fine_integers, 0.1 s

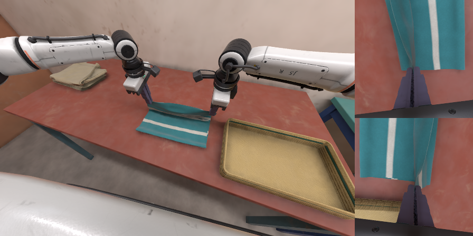R 522 -62 908, 20 -1 -98, 98 -7 20, 3. L 536 236 907, 20 -2 -98, -98 7 -20, 2. Base. Head 12 50. Camera 148 16 1288, 63 13 -77, 21 -98 0
52180,-6171,90811,21864,20350,2124,252,53570,23589,90702,-20417,21929,-2280,250,0,0,0,2078,8745

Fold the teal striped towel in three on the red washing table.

52004,-6138,90959,21836,20332,2168,273,53405,23576,90843,-20389,21903,-2327,0,-97,1,0,2061,8739
